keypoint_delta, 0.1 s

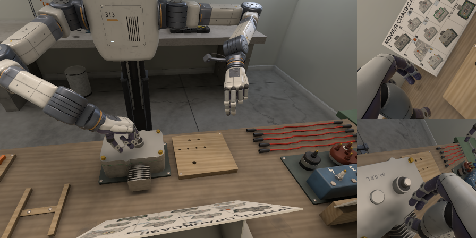R -157 452 408, 11 99 -12, 78 -1 62, 18, tips 15 30 124, 24 64 126, 7 64 126, -10 40 66, -21 39 59. L 197 387 539, 15 94 -30, 29 25 92, 50, tips 15 -15 124, 24 -79 126, 6 -79 125, -10 -40 66, -21 -39 60. Base. Camera 604, 2 63 77, 100 -3 0

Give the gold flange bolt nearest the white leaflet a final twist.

R526500505504500498501500501t500500500i500500500m500500500r500500500l500500500 L499500500501500505499498496t500500500i500500500m500499500r500500499l500500500 B500500500
